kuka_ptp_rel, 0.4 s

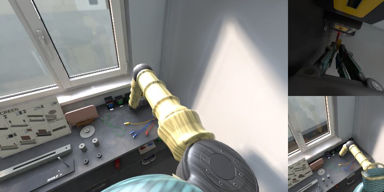R joints 90 28 5 69 -111 -84 70, 704 -751 48, -10 -99 -5, -1 -5 100, 11. Torso joints 748. Camera 111 -60 844, 54 -53 -66, -70 -72 0

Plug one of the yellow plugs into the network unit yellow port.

PTP_REL {A1 -0.62, A2 -0.34, A3 0.01, A4 -1.14, A5 0.47, A6 -0.28, A7 -0.94}
GRIP(0.3)
